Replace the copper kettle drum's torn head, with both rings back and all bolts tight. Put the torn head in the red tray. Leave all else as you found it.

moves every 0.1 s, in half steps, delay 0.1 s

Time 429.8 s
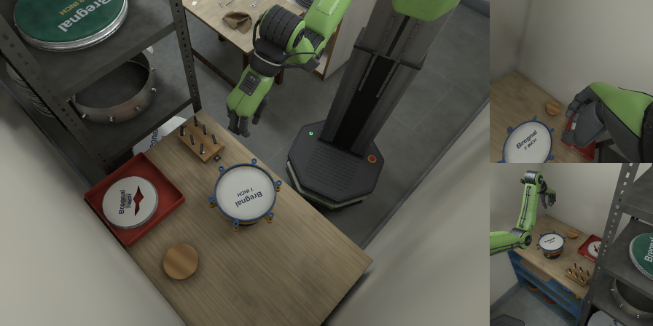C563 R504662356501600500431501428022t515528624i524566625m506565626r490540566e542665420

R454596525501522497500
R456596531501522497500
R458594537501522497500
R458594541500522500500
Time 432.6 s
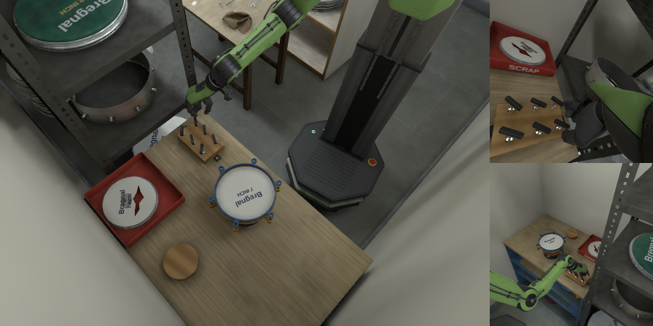C563 R463746428500600500400500493022t515528624i524566625m506565626r490540566e539688483

B534500501
B544500500
B545500500
B536500500
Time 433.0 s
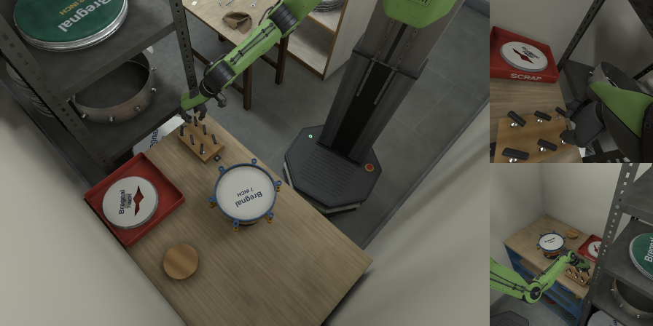C563 R457746417500600500400500493022t515528624i524566625m506565626r490540566e532688473

B521500500
hold
hold
hold
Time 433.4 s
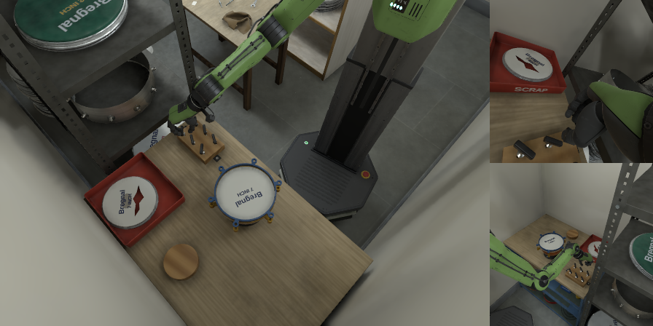C563 R451746408500600500400500493022t515528624i524566625m506565626r490540566e526688464

hold
R496504495
hold
hold
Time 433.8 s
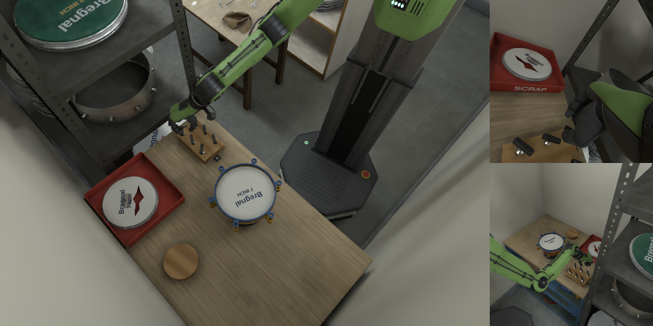C563 R451746408500600500400500493022t515528624i524566625m506565626r490540566e527688465

R504502501500498500500
R515532495500490500500
R524560491500480500500
R521566492500480500500
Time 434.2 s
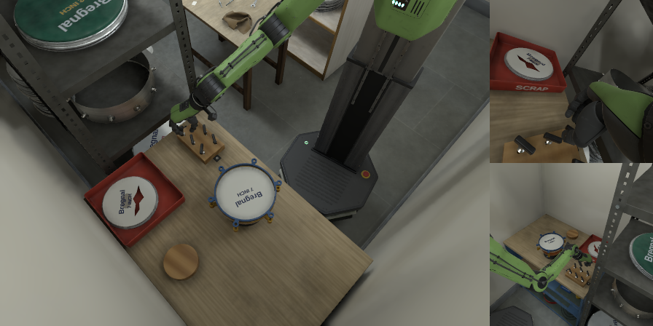C563 R452748408500600500401500490022t515528624i524566625m506565626r490540566e528689464

R508554497500486500500
R502532499
hold
hold
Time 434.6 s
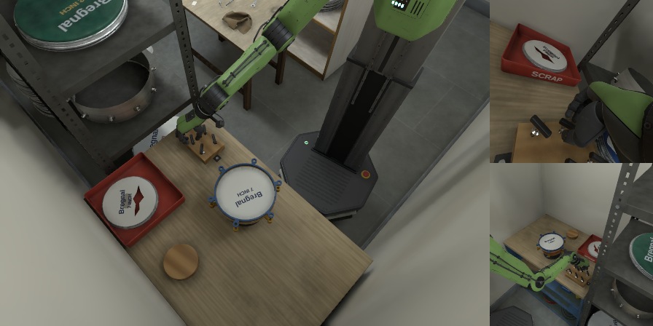C563 R455760407500600500402500479022t515528624i524566625m506565626r490540566e530691462

hold
Rt500504500i500497500m500495500
Rt500505500i500496500
Ri500496500m500494499
Rt500504500i500496500m500494499
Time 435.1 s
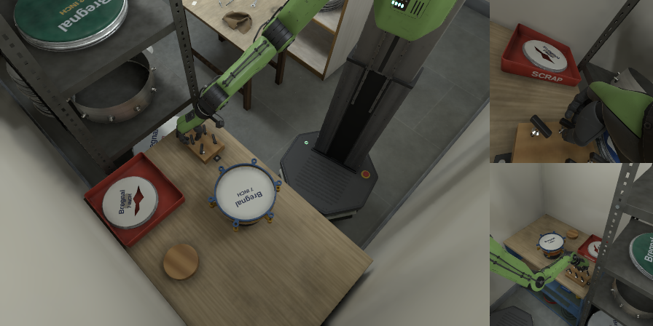C563 R455760407500600500402500479016t515531624i524563625m506562626r490540566e530691462

Rt500504500i500496500m500495500
Rt500504500i500496500m500496500
Rt500499500i500496500
Rt500504499i499499500
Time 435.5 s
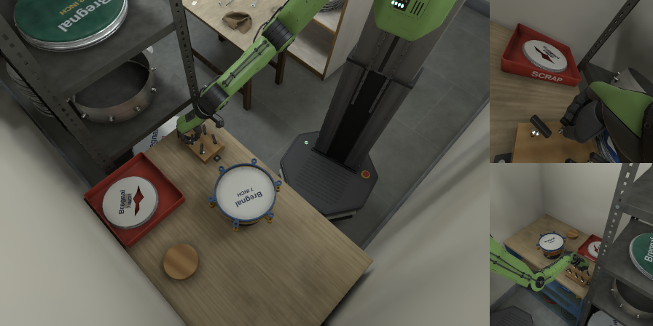C563 R455760407500600500402500479008t515535625i524559625m506557625r490540566e530691462

Rt501513495i499496498m500495497r500500498
Rt502522492i498493497m500492496r500500497
R500498500t502523491i498490496m499490495r500500497
R500488500500502500500t502521492r500500497
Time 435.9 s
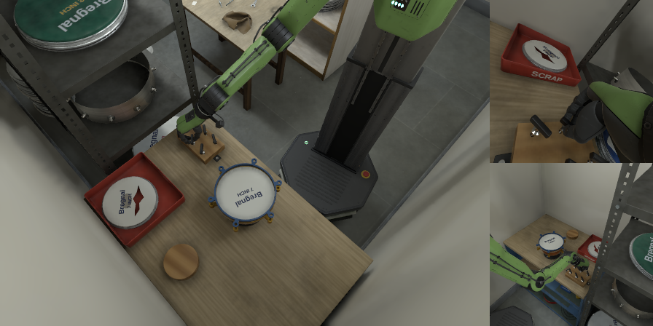C563 R455760407500600500402500479005t516537624i524558625m506556625r490540564e530691462

R502476499500504500500m499489495r500500497
R503466501500506500500
R503460501500508500500r500501497
R503456501500508500500
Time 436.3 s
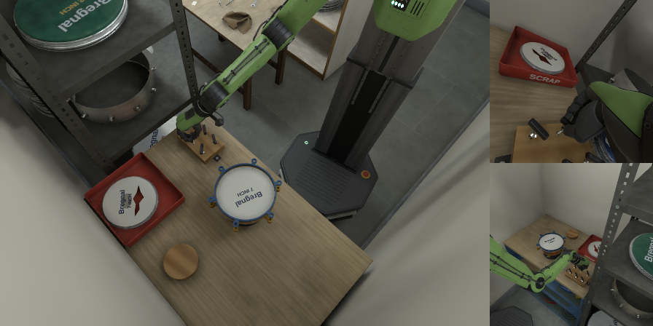C563 R455756407500600500402500482005t516537624i523558625m505555625r490540560e530691464

R504458499500508500500
R502472499500506500500t501520492r500501498
hold
hold
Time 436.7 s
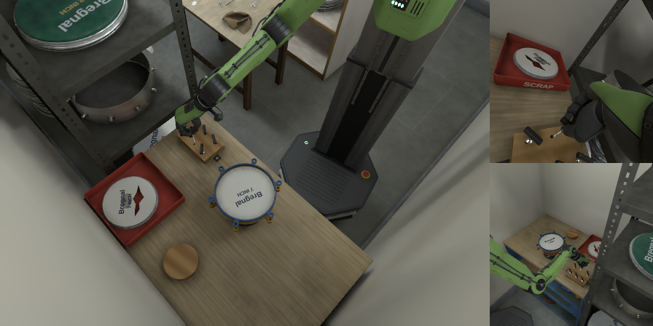C563 R456747407500600500401500488005t515537624i523558625m505555625r490542558e529690466

hold
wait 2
R499500498
hold
hold
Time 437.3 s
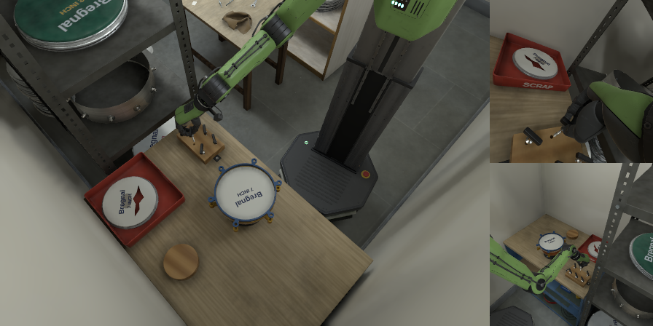C563 R455747407500600500401500488005t515537624i523558625m505555625r490542557e529690466

hold
R505464490500504500500
R511432477499506498500
R522432449499494498500
R536454423501478497500
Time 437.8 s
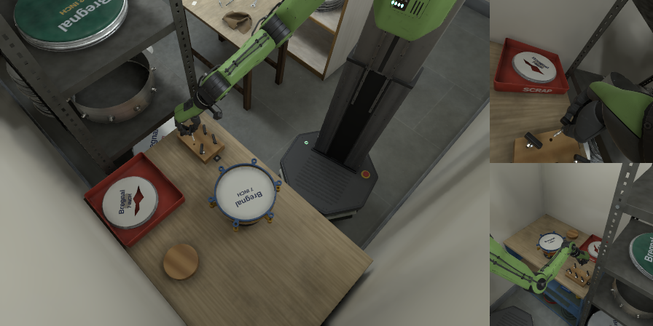C563 R456740405500600500400500490005t515537624i523558625m505555625r490542557e528689465

R541460408501470497500
R541458408499468498500
R542454412500468500500
R543452414500468500500
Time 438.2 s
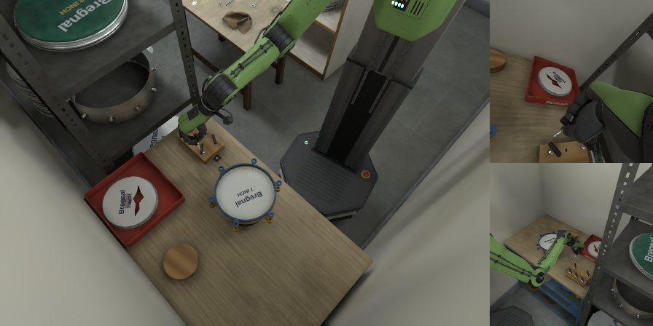C563 R463732390502600500403502474005t515537624i523558625m505555625r490542557e530690455

R542458410498468501500
R540468405498468501500
R536484402499468498500
R536498400499470498500
